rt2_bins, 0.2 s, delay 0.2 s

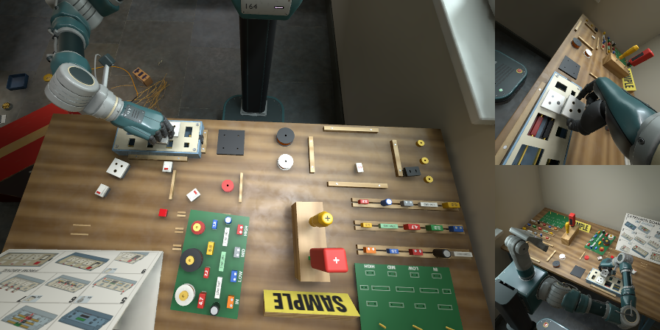R 444 -260 92, 1 0 -100, 9 100 0, 28, tips 15 17 124, 15 75 125, 6 45 63, -10 42 56, -22 42 50. Base. Camera 719 0 667, -33 -1 -95, -6 100 1

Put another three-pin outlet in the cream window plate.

0 121 120 120 128 128 131 221 128 128 128 128 128 128 128 128 128 128 128 128 128 128 128 128 128 128
